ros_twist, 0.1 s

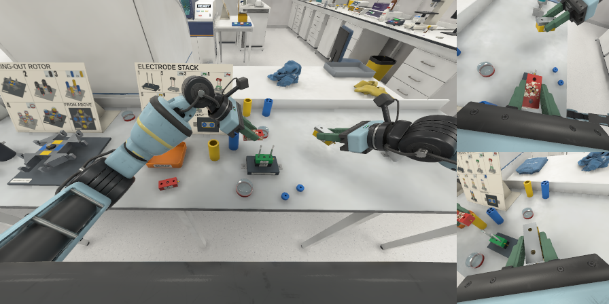R 536 -308 173, 70 42 -57, 52 -86 0, 29. L 535 -78 179, 4 -74 -67, -100 -5 -1, 29. Base. Head 0 49. Camera 173 0 499, 66 0 -75, 0 -100 0

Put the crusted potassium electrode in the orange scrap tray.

right_twist: {linear: {x: 0.000, y: 0.000, z: 0.000}, angular: {x: 0.00, y: 0.00, z: 0.00}}
right_gripper: {position: 0.000}
left_twist: {linear: {x: 0.017, y: 0.226, z: -0.006}, angular: {x: -0.02, y: 0.07, z: 0.20}}
left_gripper: {position: 0.000}
cmd_vel: {linear: {x: 0.000, y: 0.000}, angular: {z: 0.00}}
head: {pan: 0.00, tilt: 0.00}
